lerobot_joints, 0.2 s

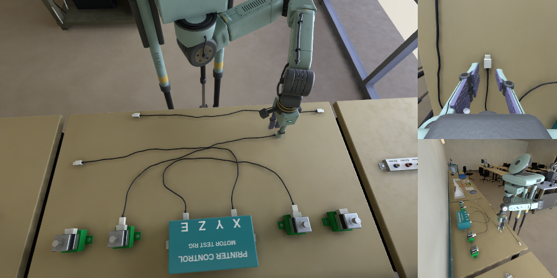R joints -99 103 83 130 -98 -83 -112, 554 206 44, 10 6 -99, 98 -17 9, 34. Torso joints 618. Base. Camera 791 -156 711, -39 15 -91, 32 95 1
{"j1.pos": -99.3, "j2.pos": 103.1, "j3.pos": 83.3, "j4.pos": 130.5, "j5.pos": -98.2, "j6.pos": -83.3, "j7.pos": -112.3, "grip.pos": 28, "t1.pos": 617.7, "forward.pos": 0.0, "left.pos": 0.0, "turn_left.pos": 0.0}

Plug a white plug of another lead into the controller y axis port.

{"j1.pos": -96.2, "j2.pos": 102.0, "j3.pos": 86.2, "j4.pos": 125.4, "j5.pos": -101.4, "j6.pos": -85.5, "j7.pos": -110.0, "grip.pos": 28, "t1.pos": 617.7, "forward.pos": 0.1, "left.pos": 0.0, "turn_left.pos": 0.0}
